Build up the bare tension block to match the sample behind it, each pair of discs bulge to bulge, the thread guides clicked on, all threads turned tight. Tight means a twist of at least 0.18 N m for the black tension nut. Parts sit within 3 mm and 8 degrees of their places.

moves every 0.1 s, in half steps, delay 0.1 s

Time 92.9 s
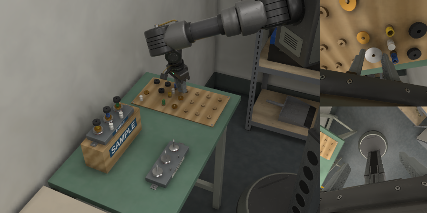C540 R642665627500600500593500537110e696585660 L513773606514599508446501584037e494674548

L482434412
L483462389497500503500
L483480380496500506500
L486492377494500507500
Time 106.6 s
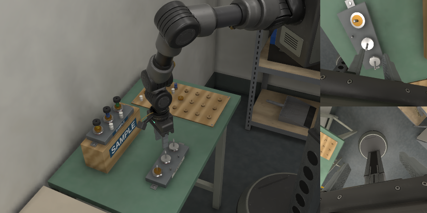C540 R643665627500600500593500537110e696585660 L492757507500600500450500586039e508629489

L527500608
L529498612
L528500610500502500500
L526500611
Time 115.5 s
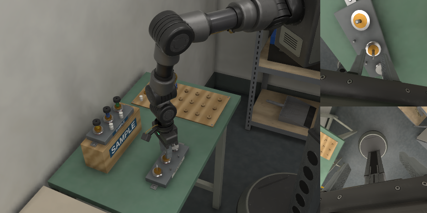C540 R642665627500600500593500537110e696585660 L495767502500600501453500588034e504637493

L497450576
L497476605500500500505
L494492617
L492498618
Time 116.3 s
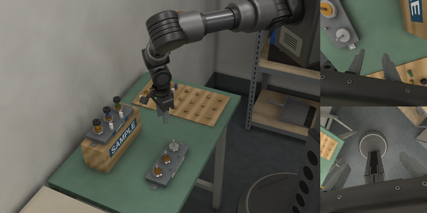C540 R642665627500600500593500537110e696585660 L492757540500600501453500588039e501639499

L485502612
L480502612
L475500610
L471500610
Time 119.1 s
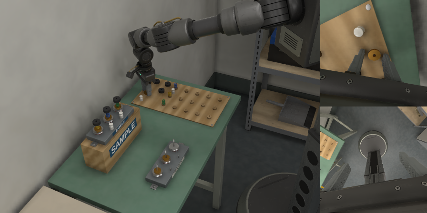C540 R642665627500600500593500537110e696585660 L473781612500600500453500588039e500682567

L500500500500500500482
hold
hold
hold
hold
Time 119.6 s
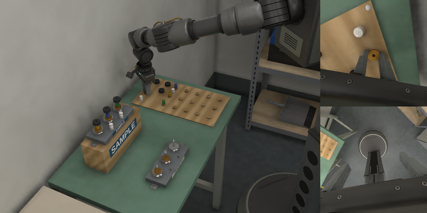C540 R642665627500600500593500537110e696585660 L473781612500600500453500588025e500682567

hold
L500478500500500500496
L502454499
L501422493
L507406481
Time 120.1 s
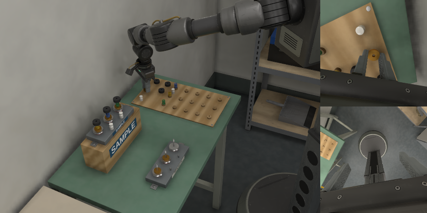C540 R642665627500600500593500537110e696585660 L473776612500600500453500588025e499679565

L514412450
L525432419
L531458394
L534476386
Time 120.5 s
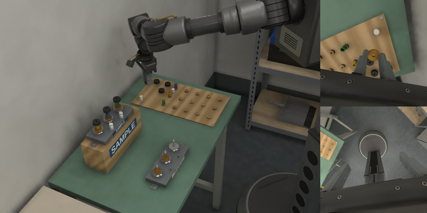C540 R643665627500600500593500537110e696585660 L476760601499600501453499588025e493670550

L537492382
L538498384
L538500384
L538500384
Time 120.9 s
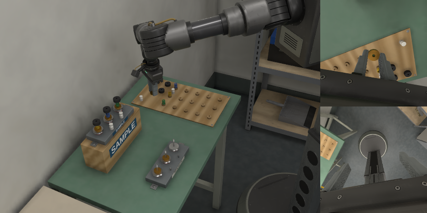C540 R642665627500600500593500537110e696585660 L483758578499600500453499588025e492662527

L537500382
L537500382
L535500383
L535500383e526438436
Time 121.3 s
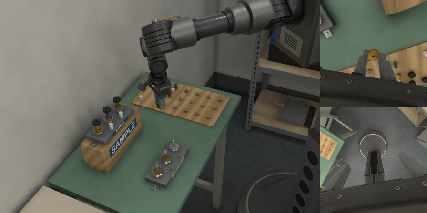C540 R642665627500600500593500537110e696585660 L490758558500600500453500588025e495650510

L534500386e528440441
L536502385e529444447
L536506385e528452459
L533512393
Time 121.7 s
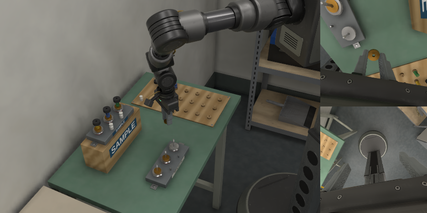C540 R643665627500600500593500537110e696585660 L498758532500600500453500588025e501638498

L524516417
L517518446
L508514474
L502508490
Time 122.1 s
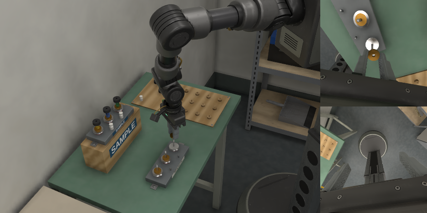C540 R643665627500600500593500537110e696585660 L502761517500600501453500588025e504633494

hold
hold
hold
L501504502
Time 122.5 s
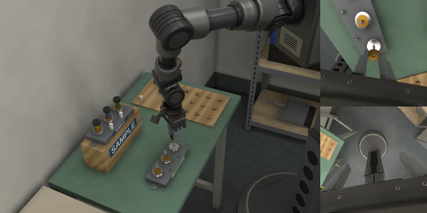C540 R642665627500600500593500537110e696585660 L503762516500600500453500588025e504633494

L501510502
L501514502
L500518500
L500530500
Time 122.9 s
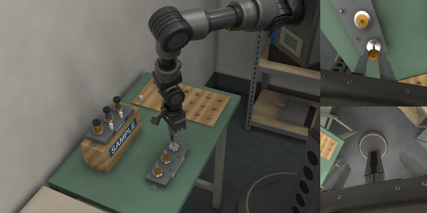C540 R643665627500600500593500537110e696585660 L503764516500600500453500588025e503635495

L500542500
L500544500
L500534500
L500518500
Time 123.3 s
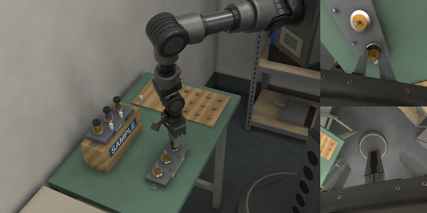C540 R642665627500600500593500537110e696585660 L502772516500600500453500588025e501641498

hold
hold
hold
hold
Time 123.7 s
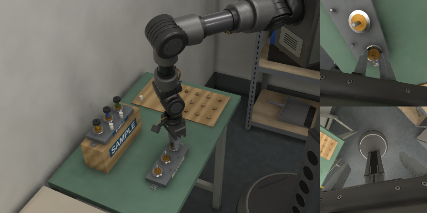C540 R643665627500600500593500537110e696585660 L503773516500600500453500588025e500643499

L501500502500500500510
hold
hold
hold
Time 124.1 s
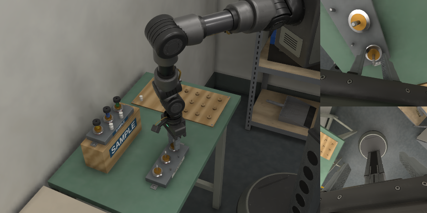C540 R642665627500600500593500537110e696585660 L503774516500600500453500588035e500643499

L500488500
L500470500
L499444507
L501424522
L501426550
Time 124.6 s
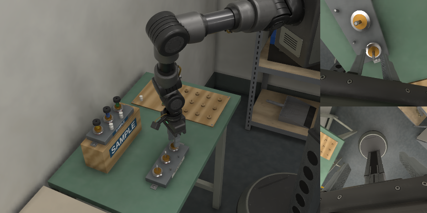C540 R642665627500600500593500537110e696585660 L502768517500600500453500588035e502638497

L499454586
L498480613499500498491
L497494624
L496498622
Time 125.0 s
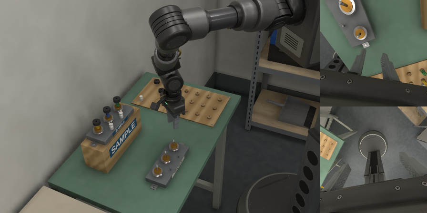C540 R643665627500600500593500537110e696585660 L502757532500600500453500588034e502636497

L496500622
L498500622
L499498619
L501500623501498502500
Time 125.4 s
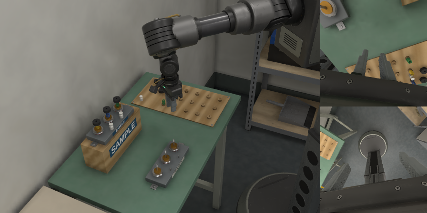C540 R642665627500600500593500537110e696585660 L501757553501600500453500588026e496649508

L499502623e483562593
L497508620e488554604
L497514620e494552608
L501530614
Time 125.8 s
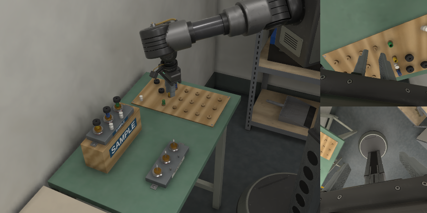C540 R642665627500600500593500537110e696585660 L501757580500600501452500588026e492662526

L501544603
L499554580
L499556547
L499544518
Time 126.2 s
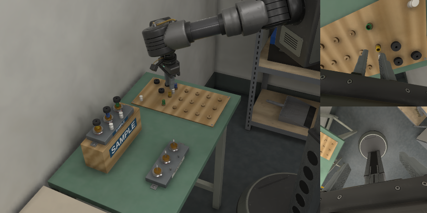C540 R643665627500600500593500537110e696585660 L501765601501600500452500588026e494673546

hold
L499504498
hold
hold
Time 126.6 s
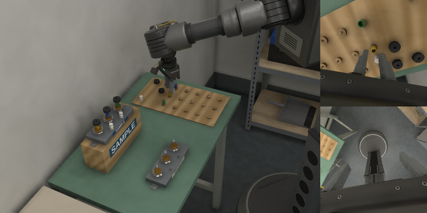C540 R642665627500600500593500537110e696585660 L500771603500600500452500588026e495676549

L500518500
L499534498
L501538497
L499528498
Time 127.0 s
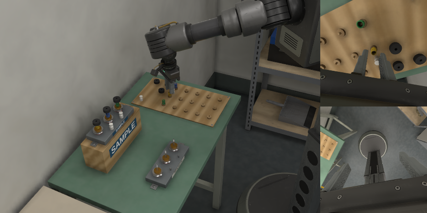C540 R643665627500600500593500537110e696585660 L500774603500600500452500588026e495678549

L499516498
hold
hold
L500500500500500500484
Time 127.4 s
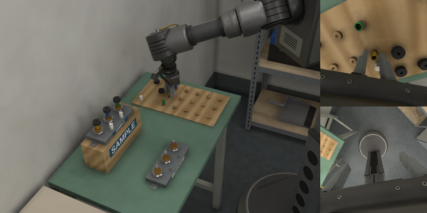C540 R643665627500600500593500537110e696585660 L500778603500600500452500588026e496680550

L500500500
hold
hold
hold
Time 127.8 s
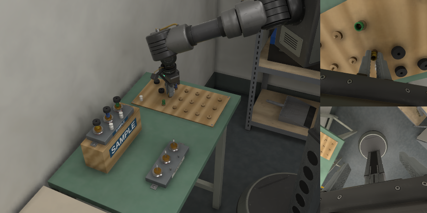C540 R642665627500600500593500537110e696585660 L500778603500600500452500588013e496680550

hold
L500478500
L501454497
L500424485
L497410464
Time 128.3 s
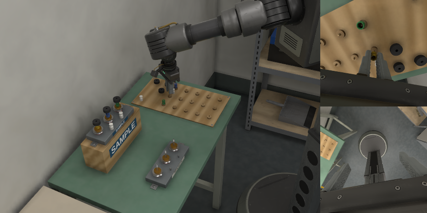C540 R642665627500600500593500537110e696585660 L500773602500600500452500588013e495678549

L490420430
L488446400
L486472381
L486486377
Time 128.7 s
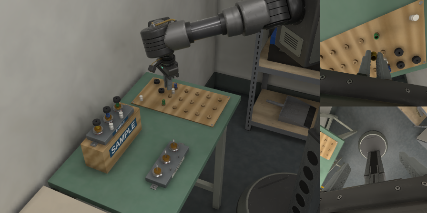C540 R643665627500600500593500537110e696585660 L498759588499600501452499588013e492667535

L486494377
L486498377
L487500379
L486500377
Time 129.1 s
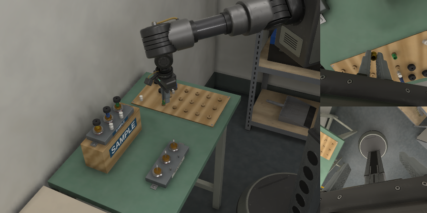C540 R642665627500600500593500537110e696585660 L496758563500600500452500588013e494655515

L484498378
L484498378e528440441
L485500379
L485500379500498500500
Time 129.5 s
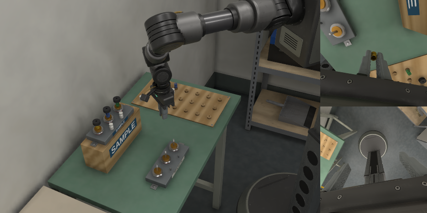C540 R642665627500600500593500537110e696585660 L493758538500600500452500588013e499641501

L484498378
L486498377
L487500379
L485504379e518480477
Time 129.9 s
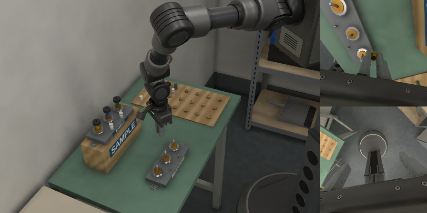C540 R643665627500600500593500537110e696585660 L490758517500600500452500587013e504631494

L484508378e514492478
L486512386
L491516412
L495520441
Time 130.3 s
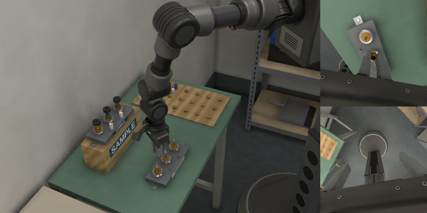C540 R643665627500600500593500537110e696585660 L487759493500600500452500587013e507629490

L496514471
hold
hold
hold
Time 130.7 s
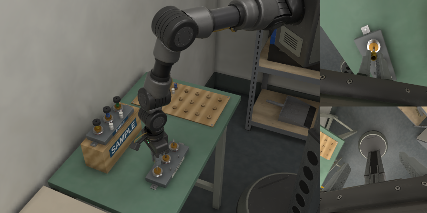C540 R642665627500600500593500537110e696585660 L486762485500600500452500588013e506632490

hold
L500508500
L500516500
L501528502
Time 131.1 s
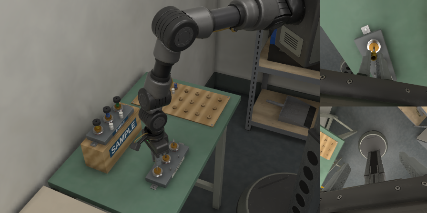C540 R643665627500600500593500537110e696585660 L487763485500600500452500587013e506632491

L500536500
L501540502
L500534500
L500518500
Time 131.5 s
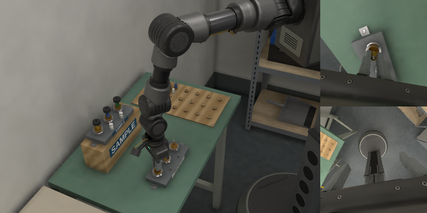C540 R642665627500600500593500537110e696585660 L486770485500600500452500587013e503639494

L500506500
L502500499
hold
hold
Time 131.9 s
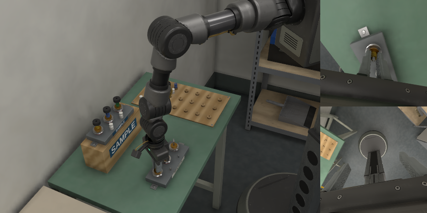C540 R643665627500600500593500537110e696585660 L487772485500600500452500587013e502641495

L500500500500500500510
L500500500500500500508
hold
hold
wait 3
